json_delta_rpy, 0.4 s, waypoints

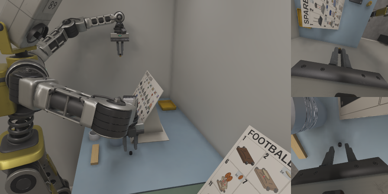R 378 -229 898, -1 0 -100, 97 -22 -1, 34. L 549 262 1233, 0 0 -100, -94 33 0, 10. Base. Camera 87 -863 1397, 47 81 -35, 87 -50 1

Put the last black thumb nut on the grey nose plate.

{"right": {"position": {"x": 1.2, "y": 0.5, "z": -17.6}, "rotation": {"roll": 0.0, "pitch": -0.2, "yaw": 0.0}}, "left": {"position": {"x": -0.2, "y": 0.1, "z": -0.2}, "grip": 0.00}}
